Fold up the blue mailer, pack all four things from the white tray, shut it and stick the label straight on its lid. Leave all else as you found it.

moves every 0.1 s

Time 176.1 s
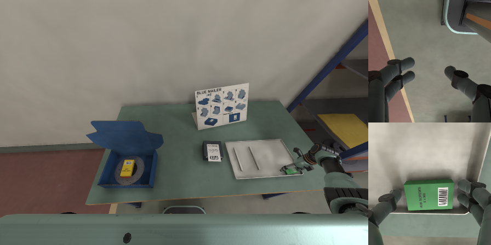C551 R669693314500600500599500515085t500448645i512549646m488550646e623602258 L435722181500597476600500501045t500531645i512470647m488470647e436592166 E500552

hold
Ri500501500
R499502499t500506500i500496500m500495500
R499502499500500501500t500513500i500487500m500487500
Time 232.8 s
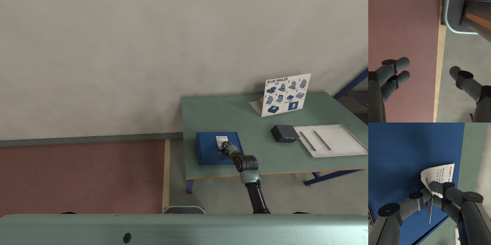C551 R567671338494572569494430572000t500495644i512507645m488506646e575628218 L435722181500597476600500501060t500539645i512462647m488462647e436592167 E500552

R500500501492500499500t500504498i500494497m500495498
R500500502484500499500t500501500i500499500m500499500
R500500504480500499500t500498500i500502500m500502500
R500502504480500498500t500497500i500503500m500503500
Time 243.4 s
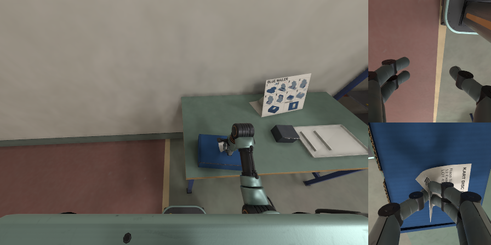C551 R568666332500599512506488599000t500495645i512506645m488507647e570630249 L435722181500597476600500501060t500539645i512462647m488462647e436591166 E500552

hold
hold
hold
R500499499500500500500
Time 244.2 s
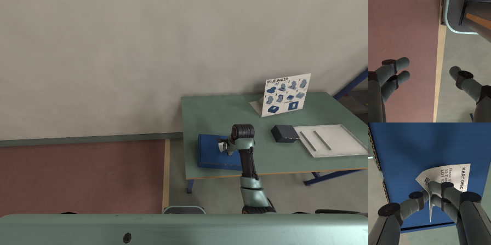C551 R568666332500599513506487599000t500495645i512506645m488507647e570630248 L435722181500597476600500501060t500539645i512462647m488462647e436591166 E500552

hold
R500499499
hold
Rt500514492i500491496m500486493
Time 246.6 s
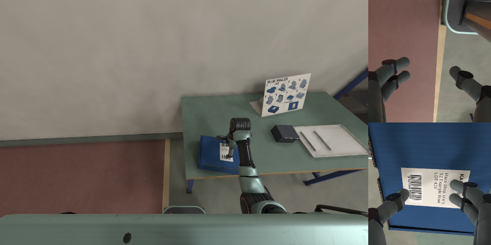C551 R568669332500600494507506600060t500461646i512538647m488538646e570628258 L435722181500597476600500501060t500539645i512462647m488462647e436592166 E500552

R500502500496500501500
R500502501496500501500
R500503500495500500500
R500502500496500500500
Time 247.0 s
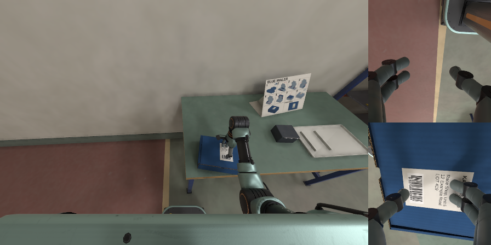C551 R568670332499599487506513599060t500461646i512538647m488538646e569627261 L435722181500597476600500501060t500539645i512462647m488462647e436592166 E500552

hold
hold
R501500498
R503500491500501500500
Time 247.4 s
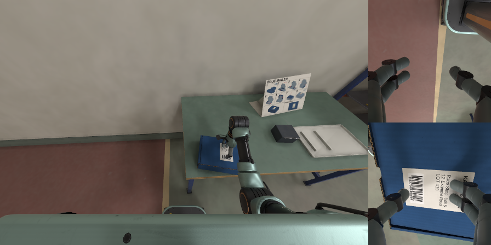C551 R568670331499599486507514599060t500461646i512538647m488538646e570627261 L435722181500597476600500501060t500539645i512462647m488462647e436591166 E500552

R506500484501503500500
R508500480502504500500
R508500480502504500500
R507501483501504500500
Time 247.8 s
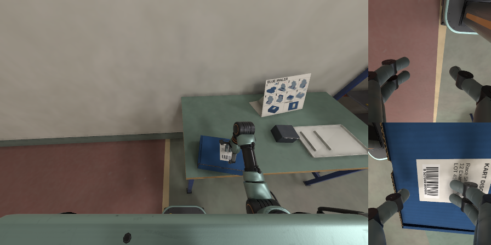C551 R571670323498599489512511599060t500461646i512538647m488538646e574628253 L435722181500597476600500501060t500539645i512462647m488462647e436592167 E500552

R505503486501503500500
R503505490
R501505496
R501503506
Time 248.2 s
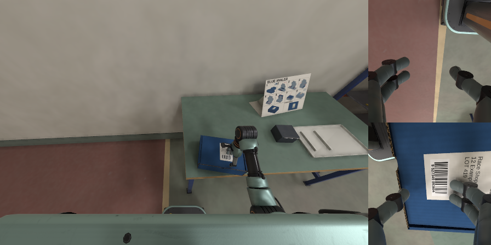C551 R573672320498600490514510599060t500461646i512537646m488537646e576629248 L435722181500597476600500501060t500539645i512462647m488462647e436592167 E500552

R502503513
R503503519m500502501
R504502520i500504501
R504502520m500505501
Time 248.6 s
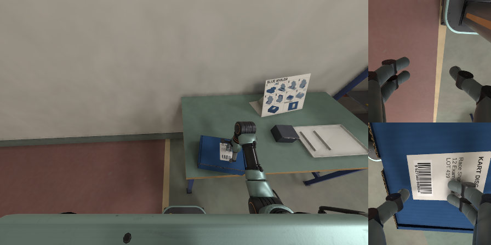C551 R573672327498600490514510598057t500461646i512535646m488534646e576628255 L435722181500597476600500501060t500539645i512462647m488462647e436592167 E500552

R504503519i500506501m500506501
R503503519m500507501
R503503518i500507501m500508501
R502503512i500508502
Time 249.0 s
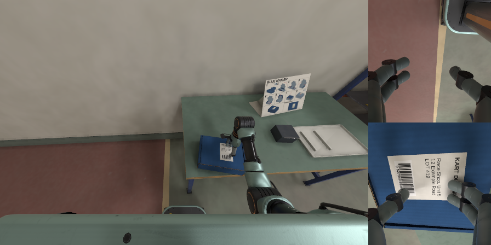C551 R575672335498600490514510598058t500460646i512535646m488535646e576626262 L435722181500597476600500501060t500539645i512462647m488462647e436592167 E500552

Rm500509502
R501504502i500509502
Ri500510501m500509501
Rm500509501
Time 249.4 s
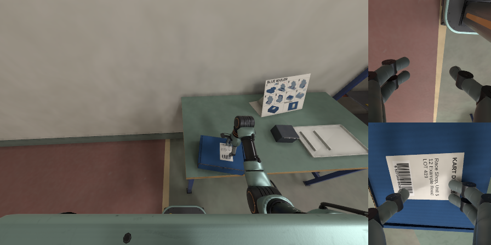C551 R575671336498600491514509599059t500460646i512536647m488537647e576626263 L435723181500597476600500501060t500539645i512462647m488462647e436592167 E500552

R496504504
R488504507i500509501
R480504508
R477504505
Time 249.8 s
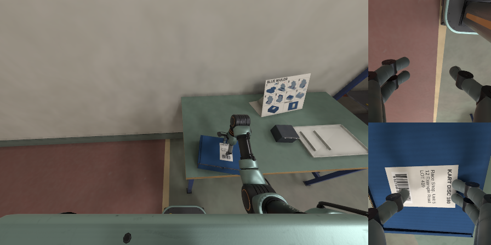C551 R570671337499600491515509599063t500460646i512541647m488541647e571626265 L435722181500597476600500501060t500539645i512462647m488462647e436592167 E500552

R480505496i500505500
R487504486i500502500m500501500
R492504478i500499500m500498500
R494504474i500493500m500492500
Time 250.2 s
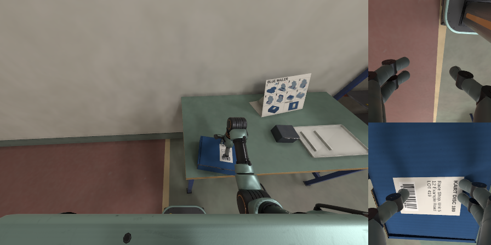C551 R565671332499600492515508599073t500461646i512551647m488551647e567627259 L435722181500597476600500501060t500539645i512462647m488462647e436591166 E500552

R495504473i500489500m500488500
R495504472i500486500m500485500
R495504472i500484500m500484500
R495504472i500483499m500483499
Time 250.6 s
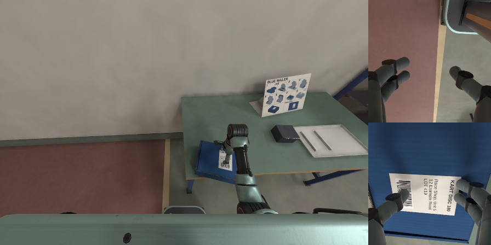C551 R564671322499600492515508599067t500461646i512546647m488544647e566629250 L435722181500597476600500501060t500539645i512462647m488462647e436591166 E500552

R495504473i500484499m500484499
R496504474i500485499m500486499
R501503477i500486499
R508503482
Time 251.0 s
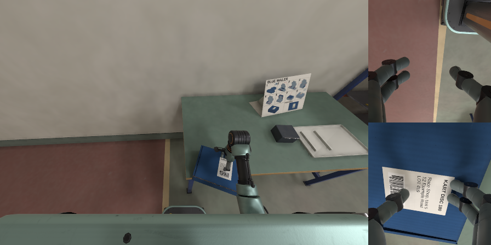C551 R563672314498600492514508599057t500460646i512537646m488533646e565631242 L435722181500597476600500501060t500539645i512462647m488462647e436591166 E500552

R516503487
R521502492m500501500
R519502501i500496500m500506501
R513502512i500498501m500508501
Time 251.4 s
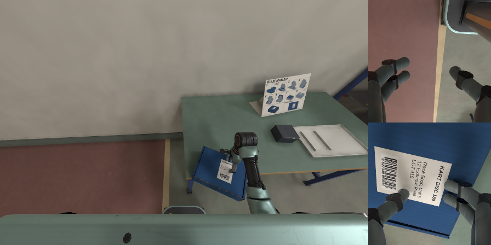C551 R570672313498600490514510599051t500460646i512529645m488528645e574630240 L435722181500597476600500501060t500539645i512462647m488462647e436592167 E500552

R508502520i500502501m500510501
R505502523i500505501m500512501
R503502518i500508501m500513502
R501502509i500509501m500513502
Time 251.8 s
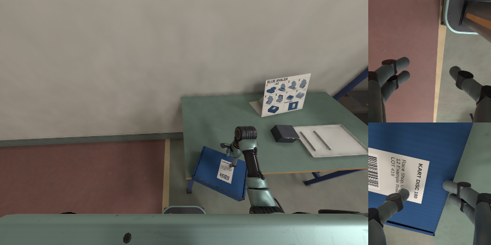C551 R572672320498599490514510598056t500460646i512527645m488539647e576629248 L435722181500597476600500501060t500539645i512462647m488462647e436592167 E500552

R501502503i500512502m500504501
Ri500514502m500498500
Ri500516502
R501500501i500516502
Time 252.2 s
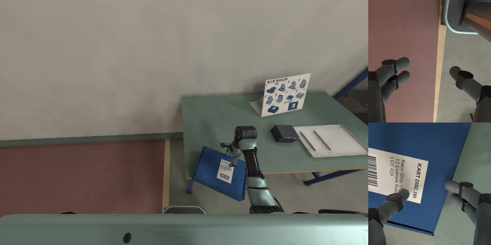C551 R572672320498600490514510599058t500460646i512532646m488540647e576629249 L435722181500597476600500501060t500539645i512462647m488462647e436592167 E500552

R502498500i500517502m500498500
R502498500i500507501
Ri500497500
R500498500i500493500
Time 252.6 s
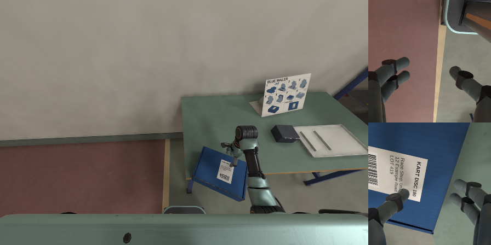C551 R572671320498599490514511598063t500460646i512543647m488538647e576629248 L435722181500597476600500501060t500539645i512462647m488462647e436591166 E500552

hold
Ri500497500
hold
hold
R500500501
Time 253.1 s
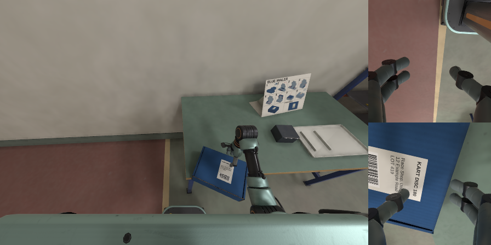C551 R572671320498599490514511598061t500461646i512539647m488538647e576629248 L435722181500597476600500501060t500539645i512462647m488462647e436591166 E500552

hold
hold
R500498499501501502500t500499500i500501500m500501500
R498488494504504509500t500494500i500505500m500506500
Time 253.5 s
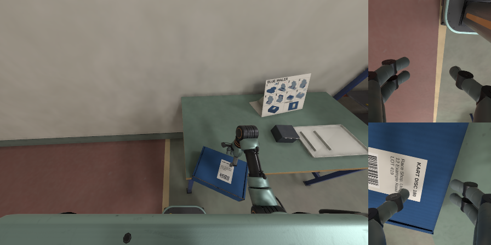C551 R572670320495599491515510598062t500460646i512539647m488539647e577629248 L435722181500597476600500501060t500539645i512462647m488462647e436591166 E500552

R495478488505509516500
R491480482502521517500i500504499
R487490479497532514500
R484495478494537513500
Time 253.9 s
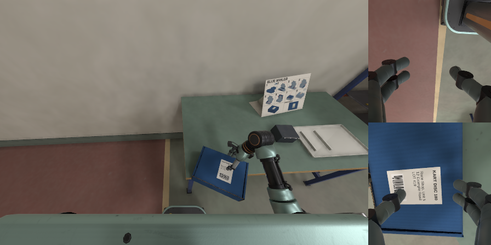C551 R567664313472596498546515588072t500455646i512543647m488544647e592626239 L435722181500597476600500501060t500539645i512462647m488462647e435592167 E500552

R483496479493537512500
R482496479493538512500
R483497479494538512500
R484497478494538513500
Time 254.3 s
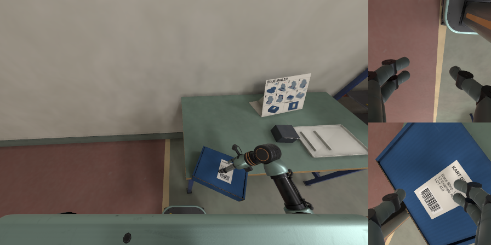C551 R560662303458590509581533548072t500455646i512544646m488544647e602621224 L435722181500597476600500501060t500539645i512462647m488462647e436591166 E500552

R484496478494538513500
R483496479493538512500
R482497479493537511500
R482497479494537512500
